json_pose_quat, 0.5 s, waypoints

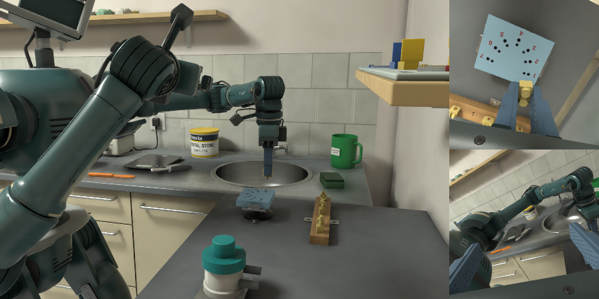R 387 -60 365, -32 95 -7, 93 30 -23, 110. L 469 268 117, 0 0 -100, -25 97 0, 15. Base. Camera 722 -662 384, -36 91 -22, 93 37 -1
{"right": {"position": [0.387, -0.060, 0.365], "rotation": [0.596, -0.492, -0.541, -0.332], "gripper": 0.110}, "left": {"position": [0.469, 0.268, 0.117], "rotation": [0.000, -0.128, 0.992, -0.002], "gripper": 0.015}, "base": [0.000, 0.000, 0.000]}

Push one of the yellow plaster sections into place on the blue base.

{"left": {"position": [0.465, 0.270, 0.092], "rotation": [-0.002, -0.128, 0.992, -0.002], "gripper": 0.000}}
